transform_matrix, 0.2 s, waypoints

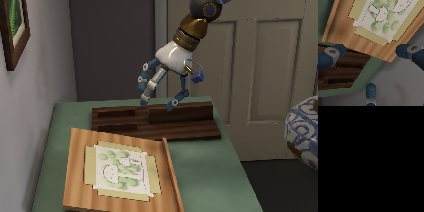R 549 -99 981, 48 -10 -87, 85 -18 49, 80, tips 0 -48 147, 41 24 146, -41 24 146. Camera 864 929 1472, -28 -86 -43, -95 31 -1
matrix: 0.207 0.851 0.483 0.549 0.978 -0.182 -0.098 -0.099 0.004 0.493 -0.870 0.981; gripper: 0.080; thumb: 0.000 -0.048 0.147; index: 0.041 0.024 0.146; middle: -0.041 0.024 0.146

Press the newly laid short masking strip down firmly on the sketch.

matrix: 0.207 0.849 0.486 0.545 0.978 -0.182 -0.099 -0.097 0.004 0.496 -0.868 0.989
